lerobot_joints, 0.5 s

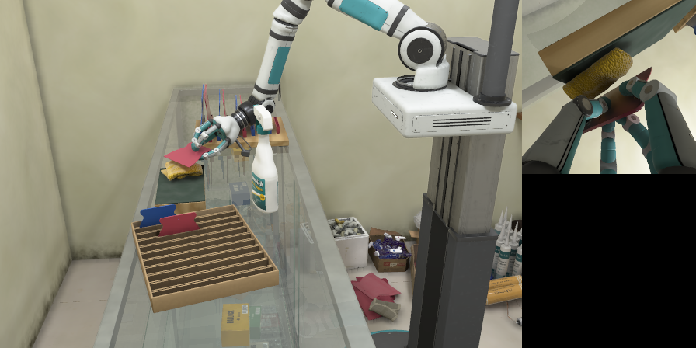R joints 26 55 106 -58 -54 18, 699 -115 107, 83 37 -42, 39 15 91, 1, tips 0 -9 147, 33 -10 150, 6 5 141, -5 6 142, -32 -9 150. Torso joints 966. Base. Camera 590 1444 696, -5 -92 -40, -100 7 -2
{"j1.pos": 25.7, "j2.pos": 55.4, "j3.pos": 106.4, "j4.pos": -58.4, "j5.pos": -54.2, "j6.pos": 18.2, "grip.pos": 0, "thumb_x.pos": 0.0, "thumb_y.pos": -9.0, "thumb_z.pos": 146.9, "index_x.pos": 32.9, "index_y.pos": -10.3, "index_z.pos": 149.7, "middle_x.pos": 6.0, "middle_y.pos": 5.3, "middle_z.pos": 141.1, "ring_x.pos": -5.5, "ring_y.pos": 5.6, "ring_z.pos": 141.5, "little_x.pos": -31.6, "little_y.pos": -9.0, "little_z.pos": 149.9, "t1.pos": 966.4, "forward.pos": 0.0, "left.pos": 0.0, "turn_left.pos": 0.0}

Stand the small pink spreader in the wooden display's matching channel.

{"j1.pos": 25.8, "j2.pos": 51.4, "j3.pos": 108.3, "j4.pos": -59.9, "j5.pos": -53.2, "j6.pos": 20.4, "grip.pos": 0, "thumb_x.pos": 0.0, "thumb_y.pos": 4.6, "thumb_z.pos": 139.7, "index_x.pos": 30.4, "index_y.pos": -7.7, "index_z.pos": 150.1, "middle_x.pos": -3.2, "middle_y.pos": -2.7, "middle_z.pos": 134.2, "ring_x.pos": 2.1, "ring_y.pos": -2.1, "ring_z.pos": 134.5, "little_x.pos": -30.5, "little_y.pos": -7.3, "little_z.pos": 150.3, "t1.pos": 966.4, "forward.pos": 0.0, "left.pos": 0.1, "turn_left.pos": 0.0}
